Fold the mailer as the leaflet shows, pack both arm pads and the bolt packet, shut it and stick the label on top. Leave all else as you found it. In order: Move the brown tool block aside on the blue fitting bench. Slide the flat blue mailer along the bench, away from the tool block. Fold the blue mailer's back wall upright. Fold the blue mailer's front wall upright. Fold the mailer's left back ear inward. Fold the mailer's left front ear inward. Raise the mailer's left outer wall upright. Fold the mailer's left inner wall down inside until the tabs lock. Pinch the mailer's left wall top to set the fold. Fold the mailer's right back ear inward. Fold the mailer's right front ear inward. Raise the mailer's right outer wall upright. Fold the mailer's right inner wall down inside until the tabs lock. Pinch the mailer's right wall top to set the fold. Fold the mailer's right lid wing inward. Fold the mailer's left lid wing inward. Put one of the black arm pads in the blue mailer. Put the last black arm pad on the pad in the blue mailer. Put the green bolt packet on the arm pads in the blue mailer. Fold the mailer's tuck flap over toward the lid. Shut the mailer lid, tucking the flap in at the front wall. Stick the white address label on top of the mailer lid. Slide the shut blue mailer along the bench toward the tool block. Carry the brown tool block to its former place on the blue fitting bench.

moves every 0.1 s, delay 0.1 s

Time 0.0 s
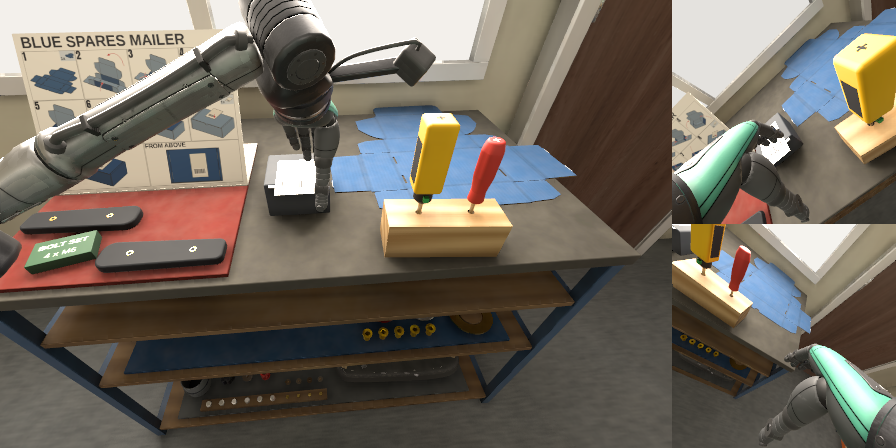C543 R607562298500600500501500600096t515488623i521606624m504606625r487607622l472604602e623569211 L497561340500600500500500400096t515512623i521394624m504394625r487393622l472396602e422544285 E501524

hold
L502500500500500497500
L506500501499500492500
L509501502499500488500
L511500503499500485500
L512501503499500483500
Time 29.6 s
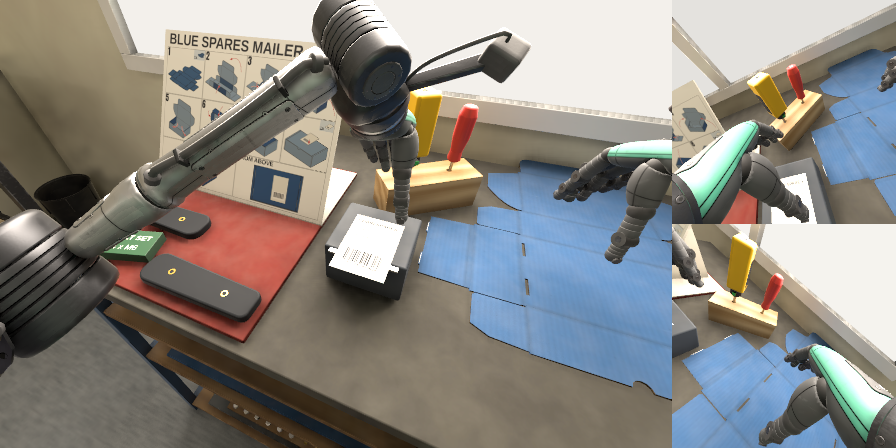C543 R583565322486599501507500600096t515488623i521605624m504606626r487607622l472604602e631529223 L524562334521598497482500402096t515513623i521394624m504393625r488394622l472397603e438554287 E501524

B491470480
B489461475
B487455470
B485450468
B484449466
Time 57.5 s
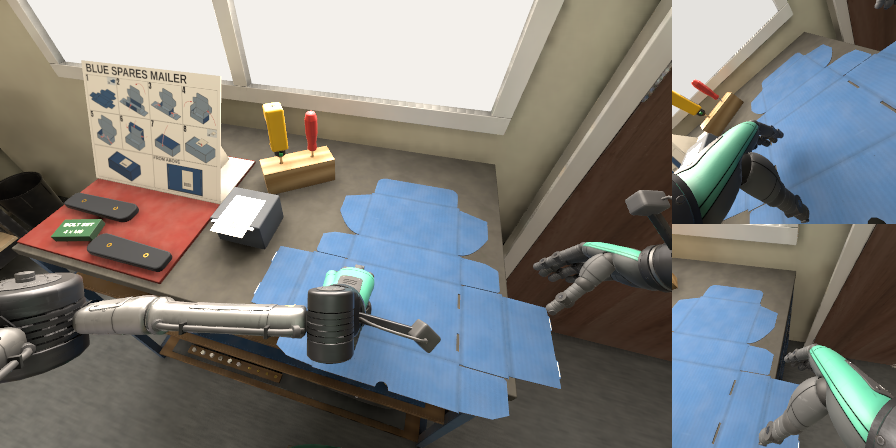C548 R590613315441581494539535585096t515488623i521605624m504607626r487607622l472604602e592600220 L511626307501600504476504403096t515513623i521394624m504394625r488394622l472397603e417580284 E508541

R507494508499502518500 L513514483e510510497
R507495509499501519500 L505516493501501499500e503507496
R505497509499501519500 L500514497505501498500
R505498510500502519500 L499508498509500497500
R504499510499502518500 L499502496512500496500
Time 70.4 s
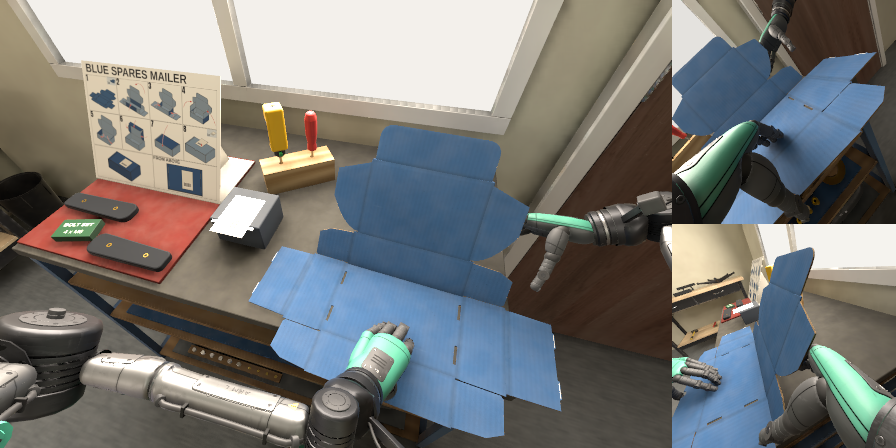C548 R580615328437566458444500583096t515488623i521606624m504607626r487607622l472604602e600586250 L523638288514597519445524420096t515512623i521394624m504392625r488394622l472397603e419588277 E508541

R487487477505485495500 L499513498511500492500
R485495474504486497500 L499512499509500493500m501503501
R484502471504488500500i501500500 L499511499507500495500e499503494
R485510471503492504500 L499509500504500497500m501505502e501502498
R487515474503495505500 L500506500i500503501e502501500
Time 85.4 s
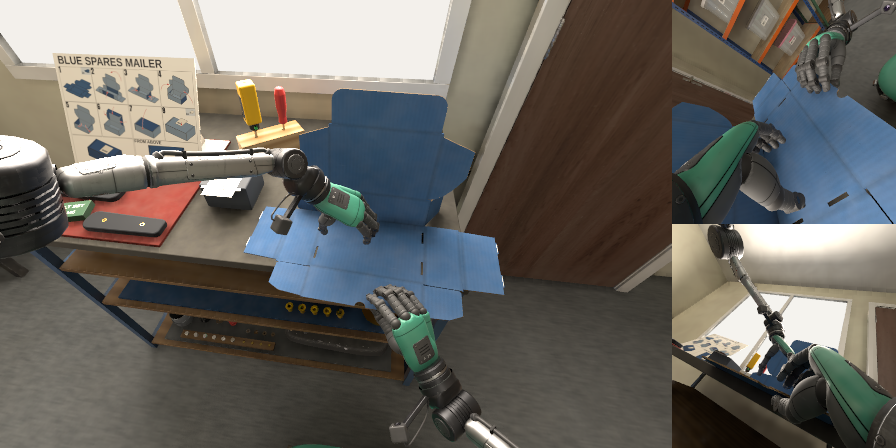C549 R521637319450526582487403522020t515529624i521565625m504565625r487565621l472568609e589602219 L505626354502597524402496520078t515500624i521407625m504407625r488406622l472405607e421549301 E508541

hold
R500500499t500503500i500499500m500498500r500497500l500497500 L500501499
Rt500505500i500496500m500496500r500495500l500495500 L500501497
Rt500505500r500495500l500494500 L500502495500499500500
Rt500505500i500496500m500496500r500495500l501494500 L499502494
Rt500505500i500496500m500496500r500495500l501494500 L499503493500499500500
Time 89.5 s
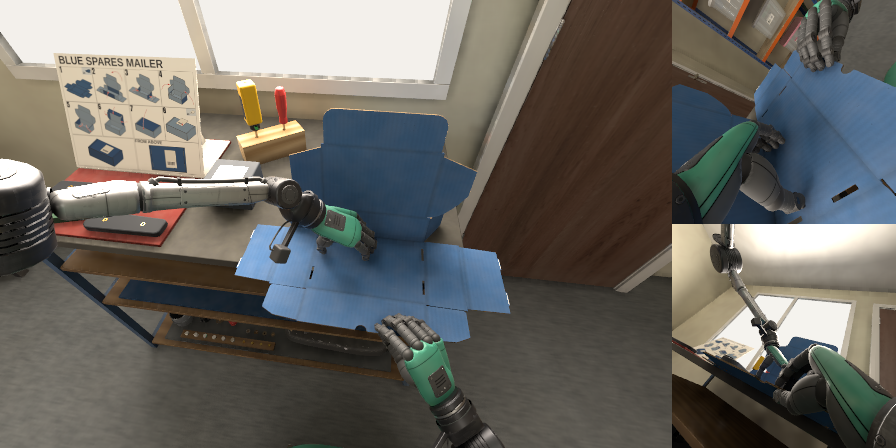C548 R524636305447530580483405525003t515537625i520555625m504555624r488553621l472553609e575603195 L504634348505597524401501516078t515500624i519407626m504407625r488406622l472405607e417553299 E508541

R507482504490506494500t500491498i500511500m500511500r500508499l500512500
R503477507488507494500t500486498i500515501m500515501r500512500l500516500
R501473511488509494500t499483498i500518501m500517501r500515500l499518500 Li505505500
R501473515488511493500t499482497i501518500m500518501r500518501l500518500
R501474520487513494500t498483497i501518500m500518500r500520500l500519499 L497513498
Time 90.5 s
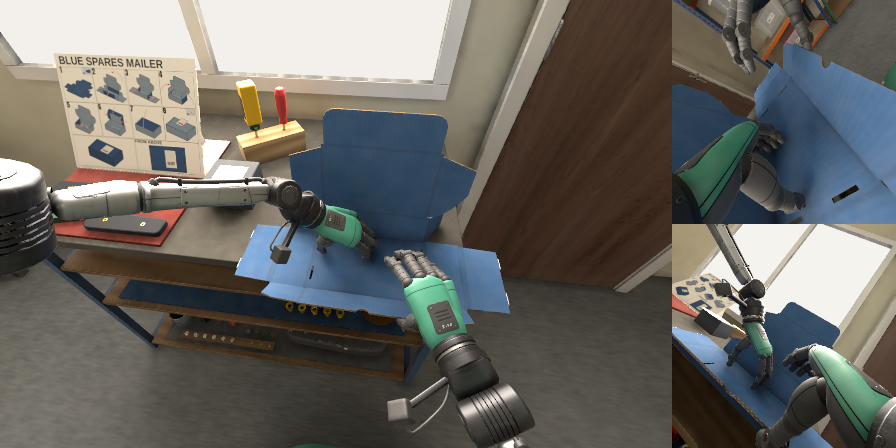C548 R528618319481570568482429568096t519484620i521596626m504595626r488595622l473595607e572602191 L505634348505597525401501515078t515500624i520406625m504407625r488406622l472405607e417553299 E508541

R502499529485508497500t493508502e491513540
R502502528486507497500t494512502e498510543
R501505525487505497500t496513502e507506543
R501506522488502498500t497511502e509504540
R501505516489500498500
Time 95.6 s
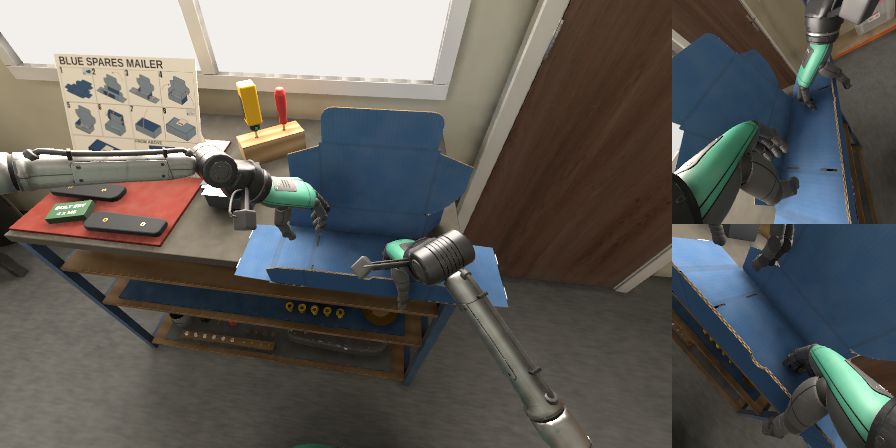C548 R531633328503600491489509599085t515498624i521596625m504599625r488597622l473596607e574605238 L484614347505600506409507459040t515480624i521426625m504425625r488424622l472422609e397538288 E508541

Rm500505502 L483503506494483497500t500501500
L484503506494483497500
Rt500501501m500504502 L484503506494483496500
Rm500503501 L484503506494483496500
Rm500506501 L484503506493483496500
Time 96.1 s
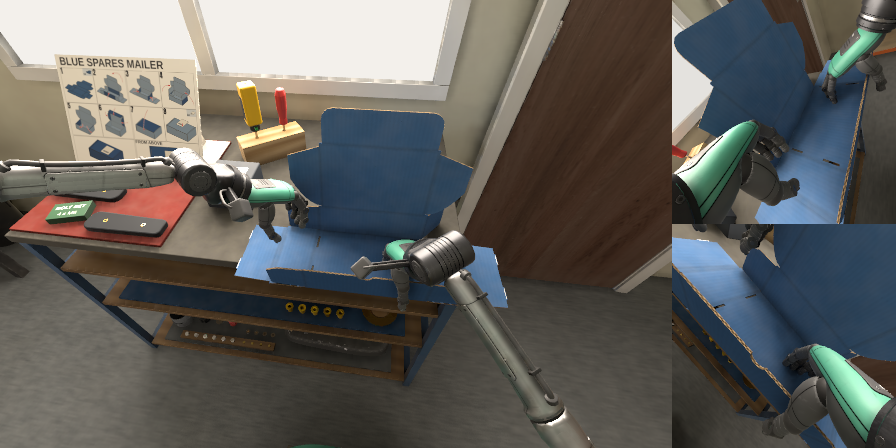C548 R531634328503600491489509599085t515498624i521596625m504599626r488597622l473595607e574605238 L476615349512599497426507433041t515481624i521425625m504425625r488424622l472422609e393538284 E508541

Rt501505500i500498500m500501500r500496500l500498501 L484503506493483496500
Rt501511501i500495501m500498500 L483503506494483497500e494497493
Rt501517501i500491501m500496500 L483503505494483497500
Rt500513501i500494501 L484502505494483496500
Rt500505500i500495500r500498500l500499500 L484503505493483496500
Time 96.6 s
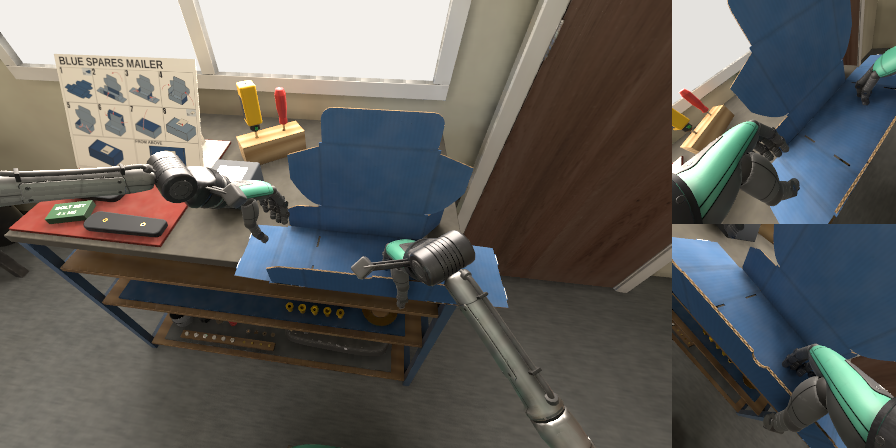C548 R531634328503600491488509599075t515506625i521594626m504598625r488593622l473594608e574605238 L467616351521597492451503413041t515481624i521425625m504425625r488424622l472422609e390537279 E508541

Rt500498499m500497501r500496500l500497501 L484504507493483496500
Rt500495499i500497500 L487505512494483497500
Rt500496499 L492508520495484497500
Rt500496500i500498500 L498512529496487498500
Ri500499500m500498501 L507517537497493499500e525505528
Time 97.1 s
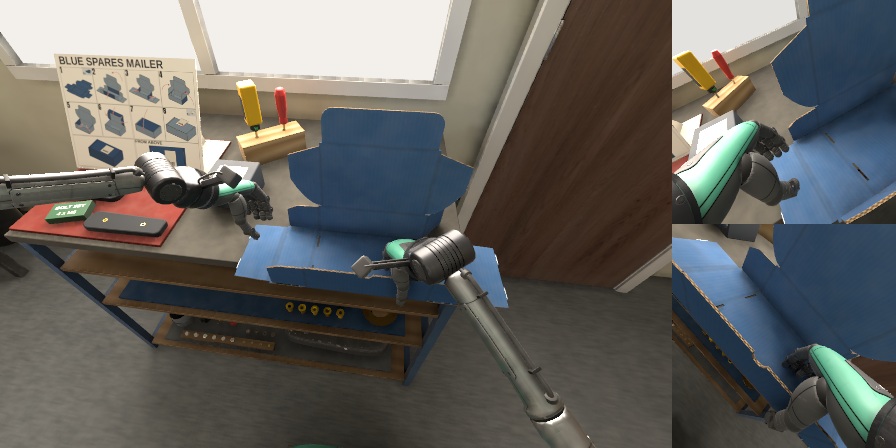C548 R531634329503600491488509599073t515507625i521592625m504597625r488589622l473591609e574605238 L461618356531594489479495402041t515481624i521425625m504425625r488424622l472422609e389538279 E508541

Rt500498500 L516518540e533506534
Rt500499500 L523518533
L527517521
Rt500499500 L529513506
L525510491501500501500
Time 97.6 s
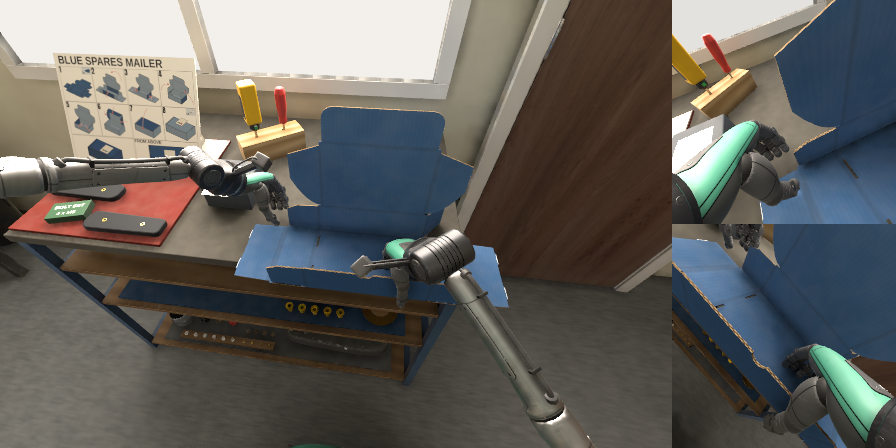C548 R531633328503600491488509599077t515503625i521592625m504597624r488589622l473591609e574605238 L469626371533594488485492401041t515481624i521425625m504425625r488424622l472422609e403542292 E508541

L513505477501500503500
L501501468502500505500
L499499464502501505500
L504499464503501504500
Ri500499500 L513500467504500502500e489503490
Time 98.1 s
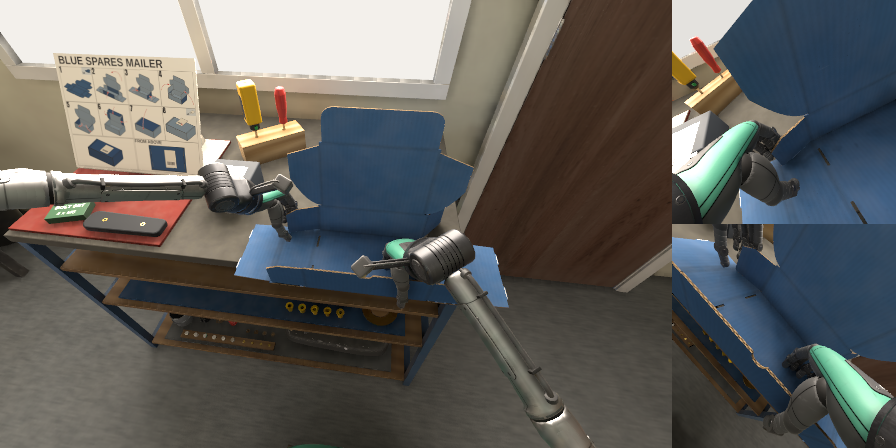C548 R531633328503600491488509599078t515502625i521593625m504597624r488589622l473591609e574605238 L474628360528596490485494401042t515481624i521423626m504425625r488424622l472422609e401542290 E508541

L521500471506500499500
L529500479507501495500i500503500
L532501486508501491500
L532501495508501487500
L530501503507500484500
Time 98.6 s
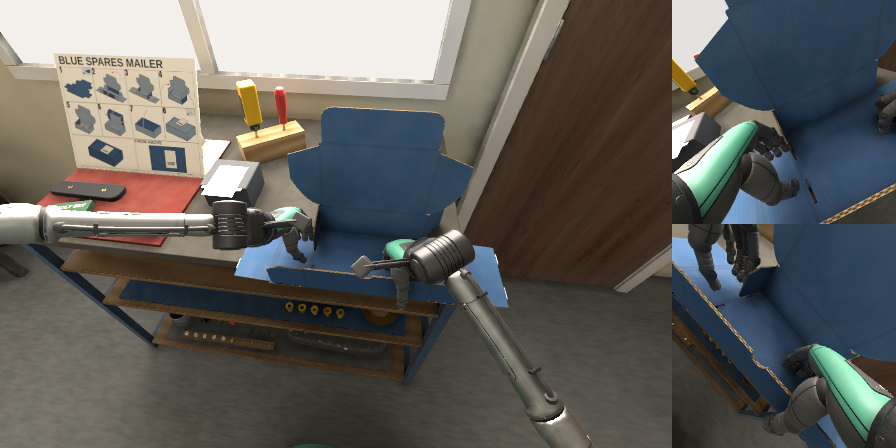C548 R531634328503600491488509599078t515502625i521593625m504598624r488589622l473591609e574605238 L486628347532595501484506401041t515481624i521425626m504425625r488424622l472422609e398548287 E508541

L528501511506497483500
L526501515505494485500
L522502517504492487500e514523501
L516502516503493491500i501499500e512517502
L508501510501496495500i500499500
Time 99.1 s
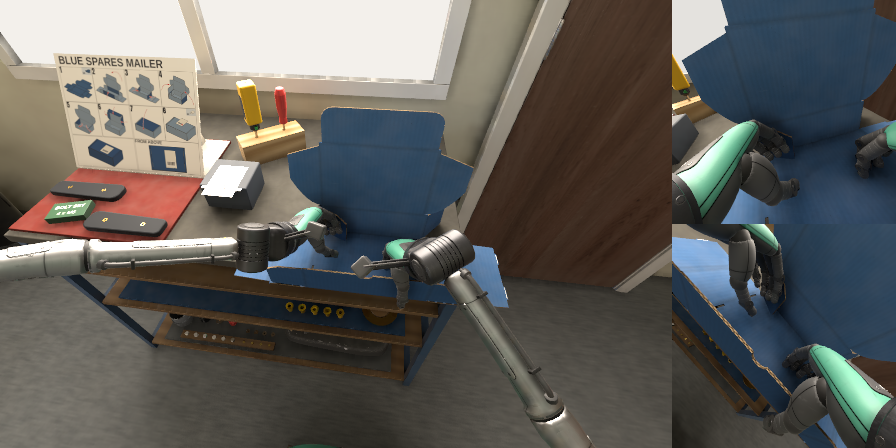C548 R531634329503600491488509599078t515502625i521593625m504598624r488589622l473591609e574605238 L500628352555583513495520402040t515481624i521426625m504425625r488424622l472422609e403561286 E508541

L500500502500500500500i500499500m500499500
L492496495499503505500
L485494489498506509500m500498500
L480491484497507512500
R501510498 L478485484496507513500
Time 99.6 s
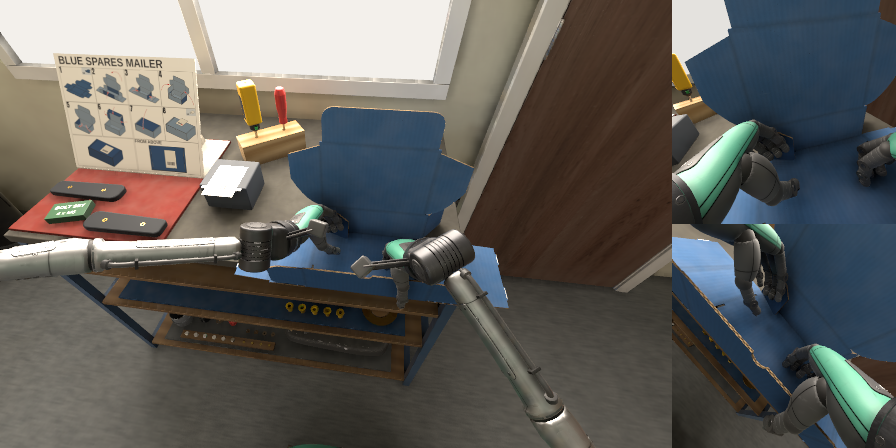C548 R531634328503600491489509599078t516502625i521593625m504598624r488589622l473591609e574605238 L499627352553584513494520402041t515481624i521425625m504425625r488424622l472422609e402560286 E508541

L478476486495504513500
L480471489494501512500
L484474491495500510500m500501500e491471497
L488481494496500508500e495479498
L494490497
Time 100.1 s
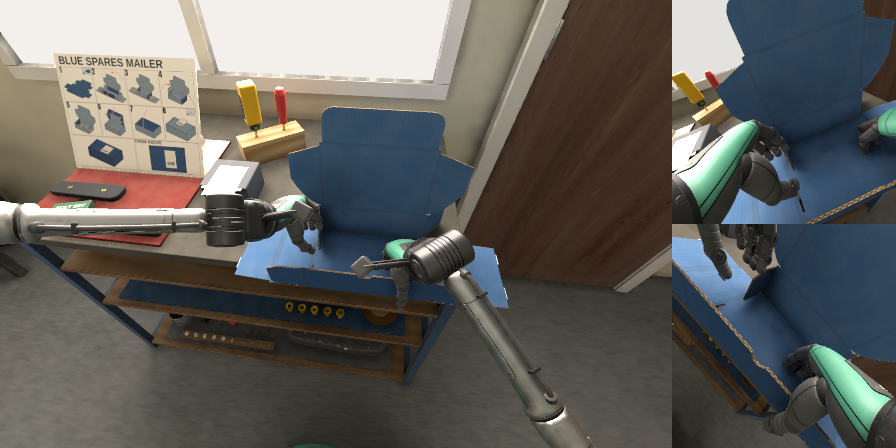C548 R531634328503600491489509599079t516502625i521593625m504598624r488589622l473591609e574605238 L488616345535593504485510402041t515481624i521425625m504424625r488424622l472422609e395544284 E508541

L498497499
hold
hold
hold
hold
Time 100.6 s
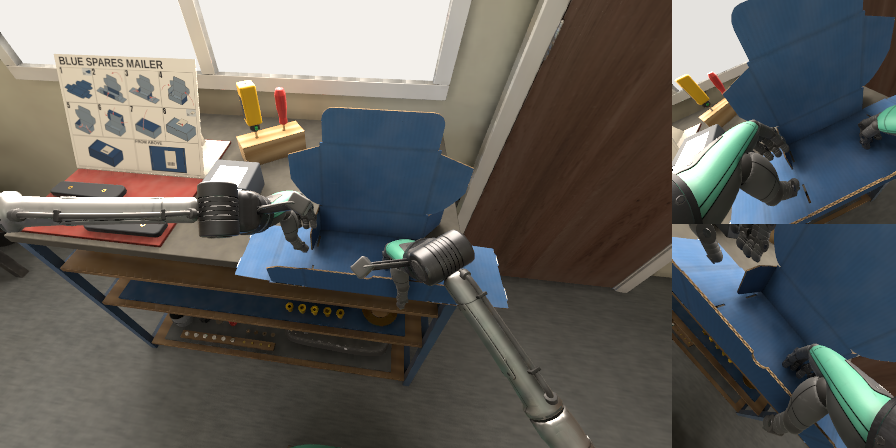C548 R531634329503600491489509599079t516502625i521593625m504598624r488589622l473591609e574605238 L486613344532595502485508401041t515481624i521425625m504425625r488424622l472422609e394542284 E508541

L501500500
hold
L501500500
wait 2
L493501493504505502500
L486501485508509504500
L481501479511512504500
L481501478512513504500
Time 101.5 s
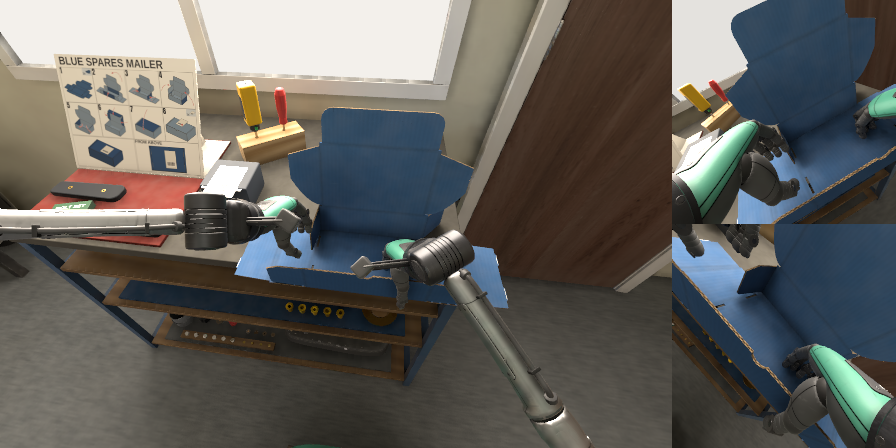C548 R531634328503600491489509599078t516502625i521593625m504598624r488589622l473591609e574605238 L483613339529595507477514404041t515481624i521425625m504425625r488424622l472422609e391542280 E508541

L480502477512514505500
L480502477512514505500
L480502477512514505500
L479502477512513504500
L479502477512513504500
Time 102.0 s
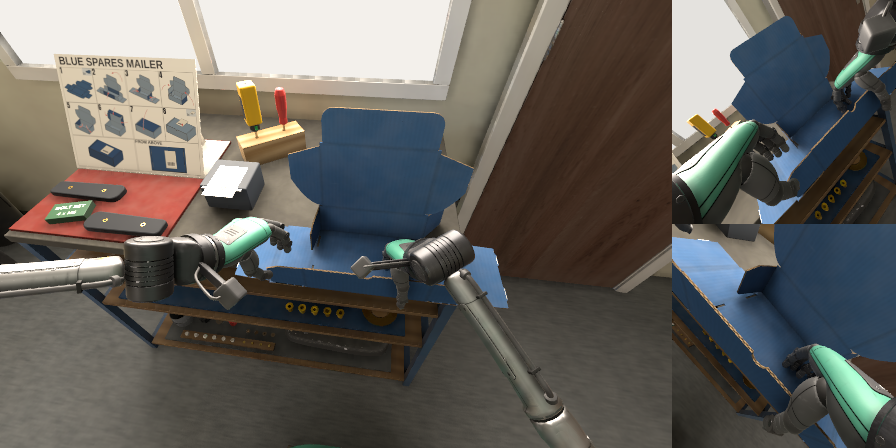C548 R531634329503600491489509599078t516502625i521593625m504598624r488589622l473591609e574605238 L472614328524594522452532418041t515481624i521425625m504425625r488424622l472422609e380542263 E508541

L480504477511512505500
L483515479507508507500
L488528482502502508500
L495538490497494508500
L501540500494490507500
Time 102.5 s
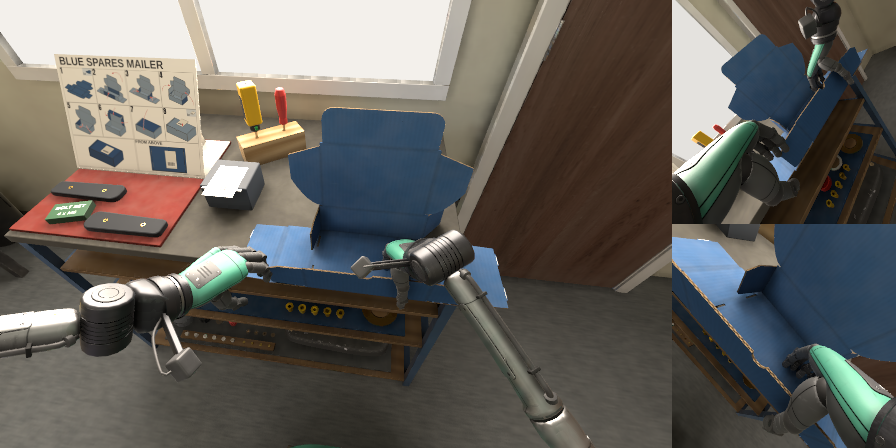C548 R531634329503600491489509599079t516502625i521593625m504598624r488589622l473591609e574605238 L463621317517593531439535429041t515481624i521425625m504425625r488424622l472422609e376541249 E508541

L506527517494492505500e513510538
L508511530496497504500
L510500538496501504500
L512499537495503504500
L517497536493507505500m500499500
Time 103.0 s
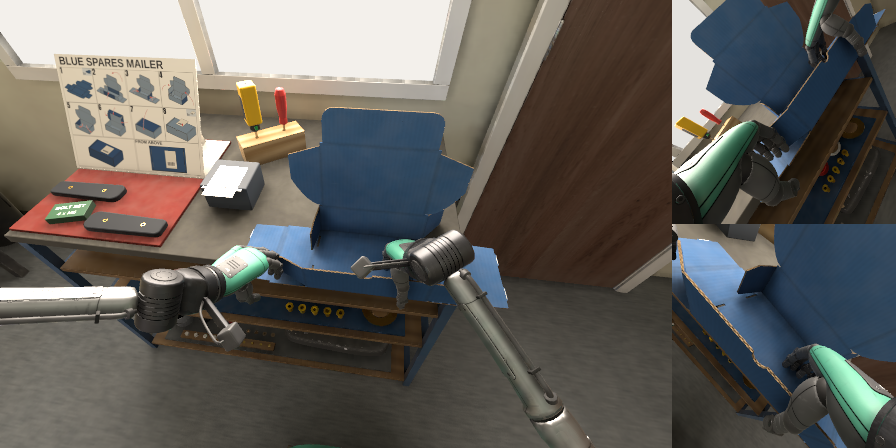C548 R531634329503600491489509599079t516502625i521593625m504598624r488589622l473591609e574605238 L466631328507597524442523422041t515481624i521425625m504426625r488424622l472422609e382545266 E508541

L521495532492512506500
L525493526492516506500e527481538
L527492518493517505500i500499500e527480533
L526493509494518503500e526477528
L522493504494518502500e529471526
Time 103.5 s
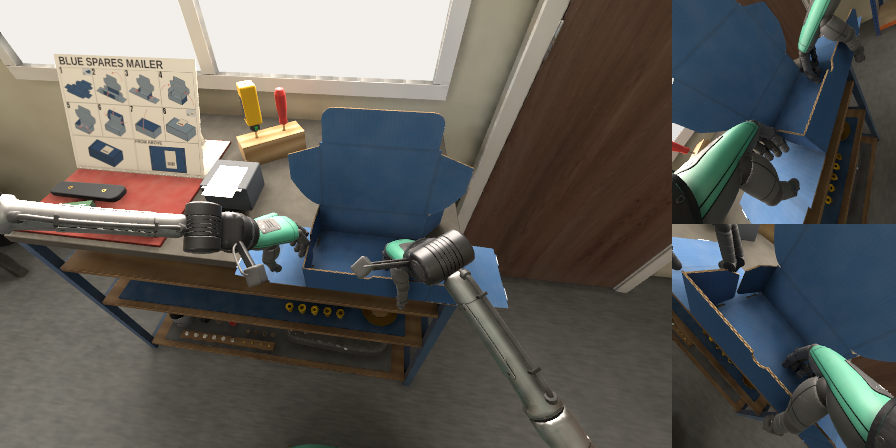C548 R531634328503600491489509599078t516502625i521593625m504598624r488589622l473591609e574605238 L477628341501599511423508437041t515481624i521426625m504425625r488424622l472422609e394538284 E508541

L517494502495516501500i500499500e530467522
L513494502496514502500e525476516
L512496500497514502500e514493509
L514498497496516502500e503514504
L515497495496518501500e499522502
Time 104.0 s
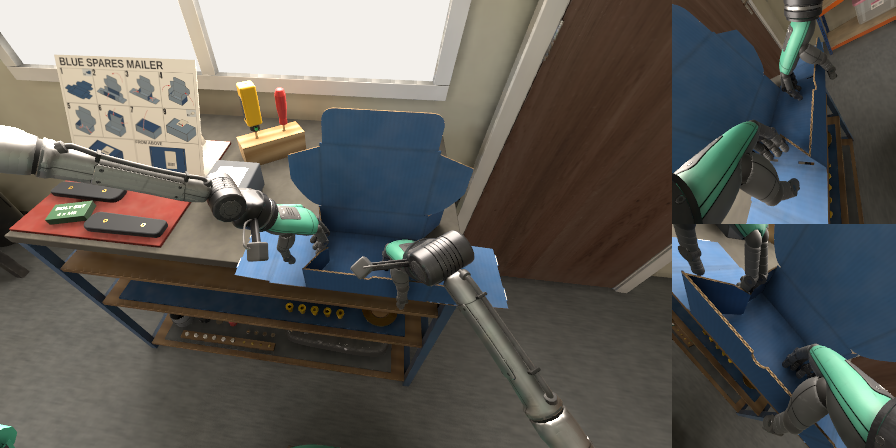C548 R531634329503600491488509599079t516502625i521593625m504598624r488589622l473591609e574605238 L484626341500600504410502457041t515481624i521425625m504425625r488424622l472422609e407526294 E508541

L514497494497519501500
L513497492499519502500
L512497490499519502500
L511498489499519502500
L508500490500516502500
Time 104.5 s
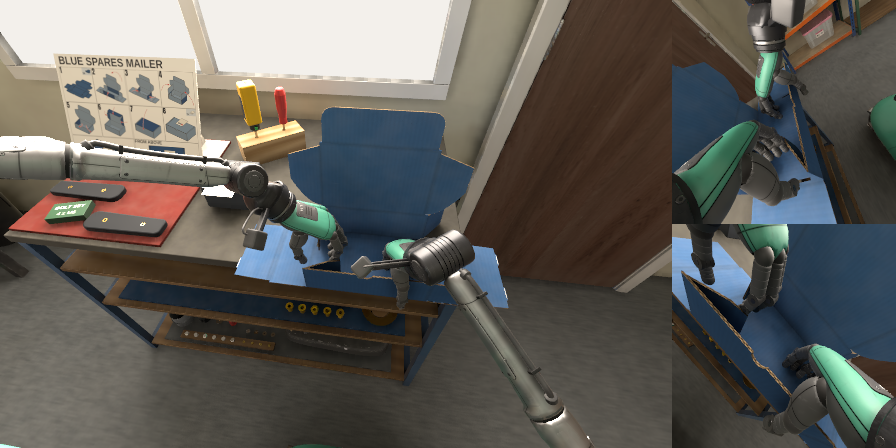C548 R531634328503600491489509599079t516502624i521593625m504598624r488589622l473591609e574605238 L492623336497600500400497492041t515481624i521425625m504425625r488424622l472422609e408534296 E508541

L506500492500512502500
L503500496
L500500500500500500500
L496500504500493499500i501499500
L493499508500488498500e495493497
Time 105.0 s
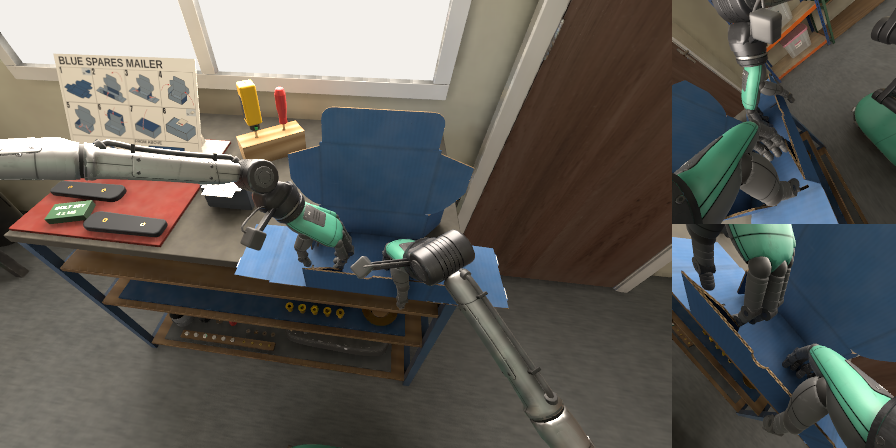C548 R531634328503600491489509599079t516502624i521593625m504598624r488589622l473591609e574605238 L493623334495600501400495505042t515481624i521425625m504425625r488424622l472422609e410536297 E508541

L492498510500485498500e494491496
L491497511500483498500e491492494
L490496511500482498500i500501500e488496492
L489494510501482498500e486497490
L488489509502483498500e486494489
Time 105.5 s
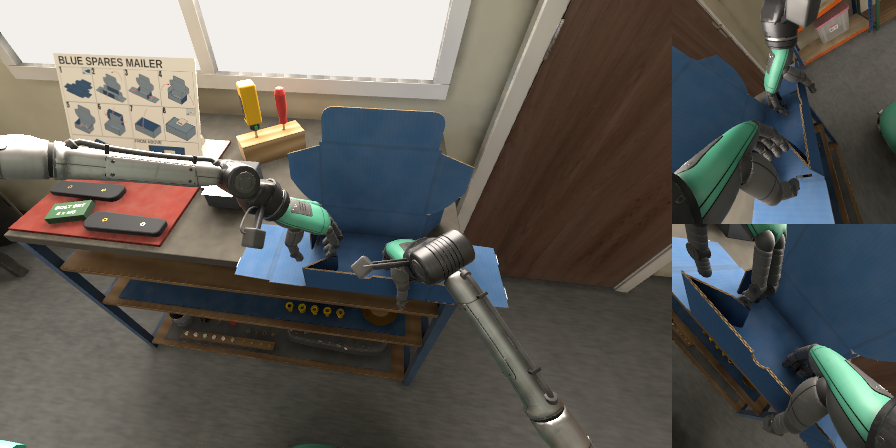C548 R531633328503600491489509599079t516502624i521593625m504598624r488589622l473591609e574605238 L489621339499600500403499476042t515481624i522424625m504425625r488424622l472422609e406533294 E508541

L488484507503483498500i499500500e483491486
L487480504503483498500e483492485
L488478503503483499500e480496482
L489479503503485499500e481502482
L492484503503489499500e487505487
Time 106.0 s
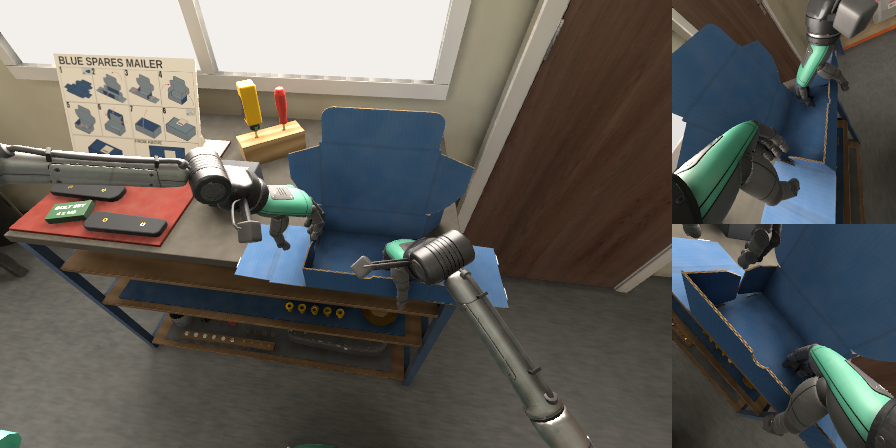C548 R531634328503600491489509599079t516502624i521593625m504598624r488589622l473591609e574605238 L482612341501600506414504448042t515481624i521425625m504425625r488424622l472422609e397530287 E508541

L495492502501494500500
hold
hold
hold
L491503494502495497500
